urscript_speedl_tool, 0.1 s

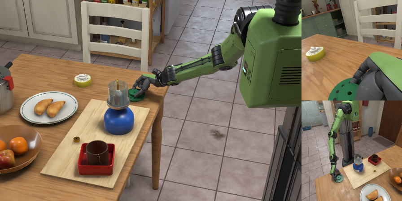R -59 1057 1623, -69 70 -17, -23 0 97, 26, tips 15 18 124, 15 74 125, 6 44 65, -10 42 57. Base. Camera 1086, 1 56 83, 100 -1 0

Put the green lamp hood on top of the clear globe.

speedl(in_tool([0.125, -0.019, -0.084, 0.04, -0.02, -0.02]), a=5)
rq_move(226)
set_thumb([0.000, 0.000, 0.000])
set_index([0.000, 0.000, 0.000])
set_middle([0.000, 0.000, 0.000])
set_ring([0.000, 0.000, 0.000])
set_base([0.000, 0.000, 0.00])
